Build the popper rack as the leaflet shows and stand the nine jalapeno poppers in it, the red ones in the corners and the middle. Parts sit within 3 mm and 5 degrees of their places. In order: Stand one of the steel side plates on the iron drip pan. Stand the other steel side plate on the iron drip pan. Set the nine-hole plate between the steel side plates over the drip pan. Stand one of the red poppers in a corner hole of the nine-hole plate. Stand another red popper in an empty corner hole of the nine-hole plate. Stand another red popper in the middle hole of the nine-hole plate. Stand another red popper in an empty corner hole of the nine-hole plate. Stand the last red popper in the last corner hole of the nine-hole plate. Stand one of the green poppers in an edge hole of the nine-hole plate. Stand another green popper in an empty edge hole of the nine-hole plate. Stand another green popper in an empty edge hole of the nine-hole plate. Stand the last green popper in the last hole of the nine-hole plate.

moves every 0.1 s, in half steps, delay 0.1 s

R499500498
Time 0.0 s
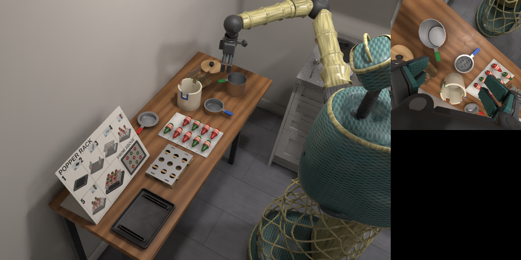C547 R561797639500600500482500402112e671739687

B502500506
B508500521
R496500497 B515500538
R491502495 B519501549
B519501551
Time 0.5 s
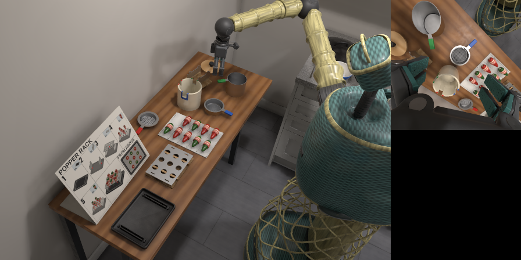C547 R547797629500600500490500401112e657739686

B516501541
B509500524
hold
R507498505
hold
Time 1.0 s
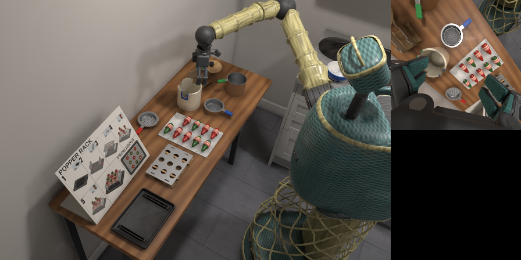C547 R529797614501600500500500400112e628738681

hold
hold
hold
hold
hold
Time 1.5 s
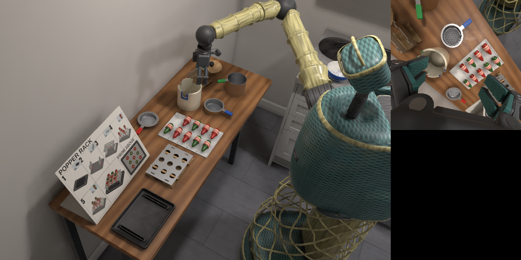C547 R529797614500600500500500400112e628739682

hold
hold
R503506510500496500460
R504514527500490500460
R506526550500482500460
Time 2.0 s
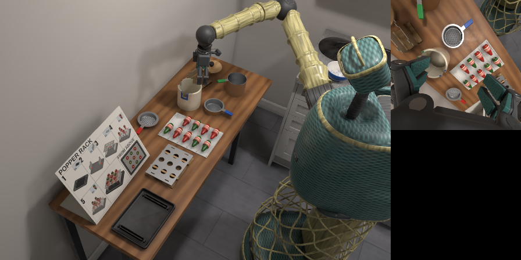C547 R529798616501600500503500400100e629740682

R510536571500476500460
R513544582500472500462
R514546584500470500500
R514546584503468501500
R512546585503468501500
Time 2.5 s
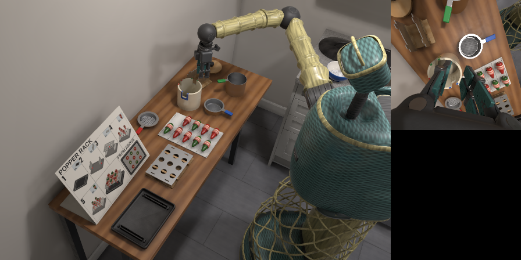C547 R532809637500600499527499404030e639756689

R512546585502470499500
R513546587502470499500
R513546587502468499500
R512546585503468501500
R511544583503470501500e530556503
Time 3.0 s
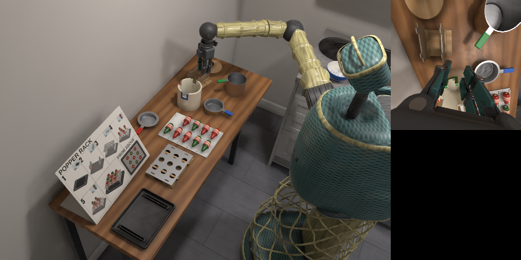C547 R536822661501600499555499416030e650777692

R511542577503472501500e527542500
R510542557502474499500e520530499
R507538537502478499500e515522499
R502528514503486501500e506512499
R499518498503492501500e504504500
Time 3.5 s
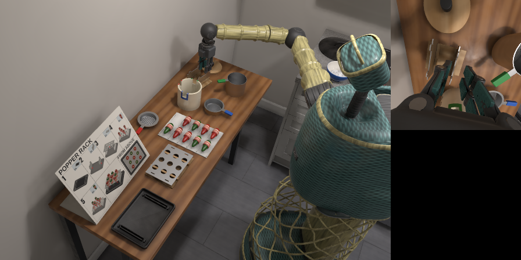C547 R538834678501600499573499432030e656788692

Re500502500
R500498491
hold
hold
hold
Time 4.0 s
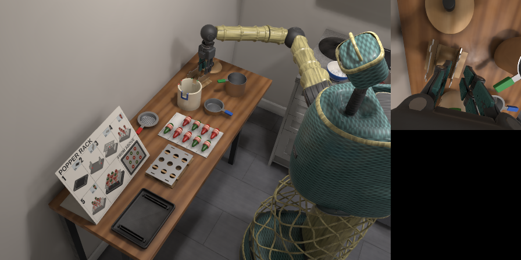C547 R538836678500600500575500433030e656788692

R501498493
R500498491
R500498491
R499500494
hold
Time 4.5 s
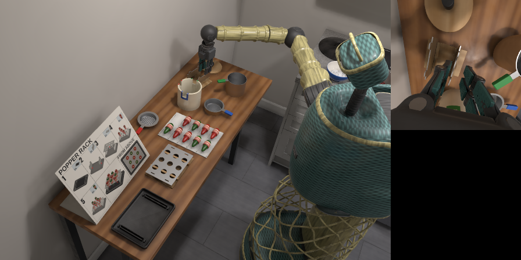C547 R538835677500600500574500433030e656788692

hold
hold
hold
hold
hold
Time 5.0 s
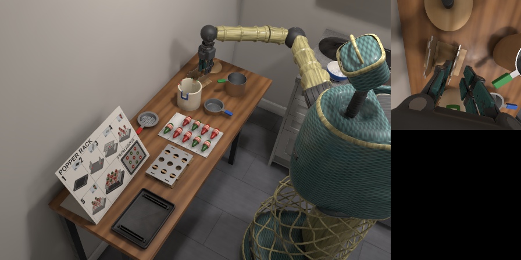C547 R538835676500600500574500433030e656788692

hold
hold
R497518504
R495536503498500501500
R495550503
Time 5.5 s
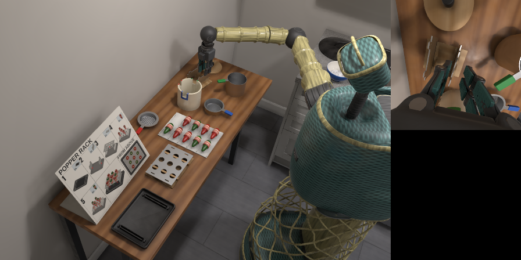C547 R538838677500600500574500433030e656788692

R496554502
R500544500
R500526500
R500512500
R501502497
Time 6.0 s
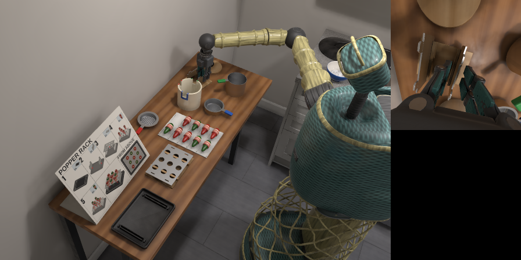C547 R537849677500600499574499433030e656788692

hold
R501496493501500502470
hold
hold
hold
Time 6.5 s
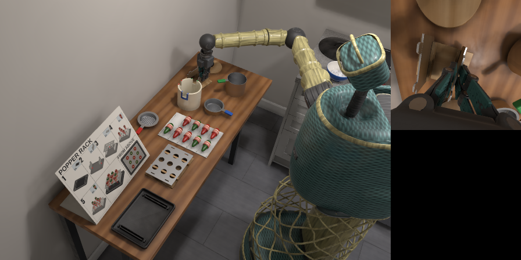C547 R537850678499600499574500433002e656789692

hold
hold
R500498496
hold
hold
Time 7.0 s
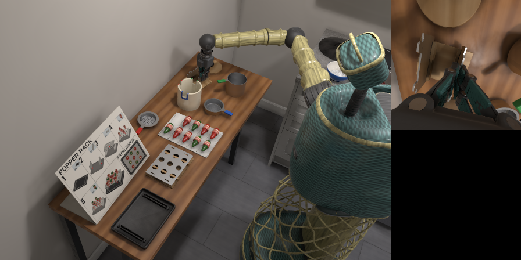C547 R537850677499600499574500433002e656789692

hold
R501498497
R502498499
R501500502
R501500502
hold
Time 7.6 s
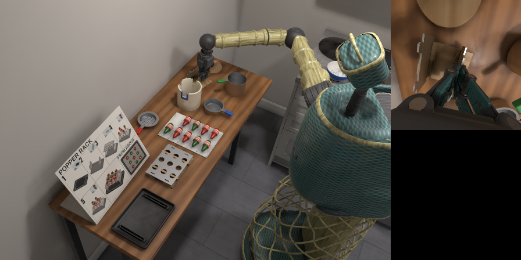C547 R537849678499600499574500433002e656789692

hold
R499484498
R499464498
R500434496
R499408489500502500500
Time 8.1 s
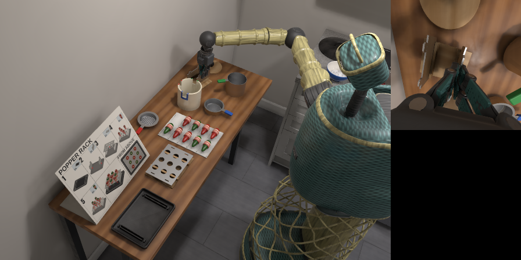C547 R537844678499600499574500433002e656789692

R494398474499504498500
R487404455501508497500
R479420433502510499500
R474438413500512500500
R469460399500516500500
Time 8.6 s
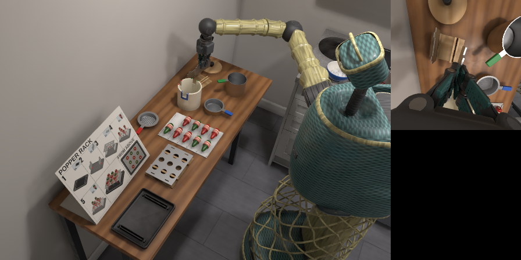C547 R533818665500600500569500427002e648775692

R466480392500516500500
R465494390498516501500
R466500392498518501500
R467502394498518501500
R466502397498518501500
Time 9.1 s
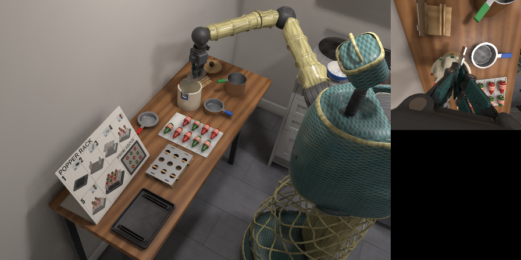C547 R524816638500600501557501418002e634756688

R467504400498516501500
R467504403496516502500
R466506406496518502500e433454461
R467506409496518500500e427454455
R466506406497518499500e425458450
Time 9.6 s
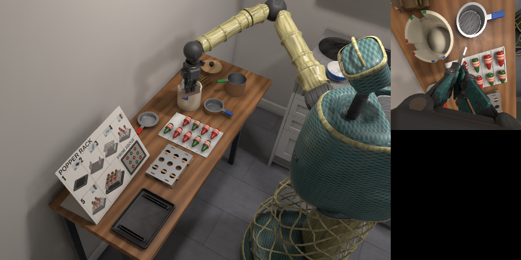C547 R515816609500600500543500410002e615739677

R465500395498518501500e424458443
R467500389499518503500e424458439
R467498389499516503500e427460435
R468500396498516501500e427468431
R467502398498518501500e428472428
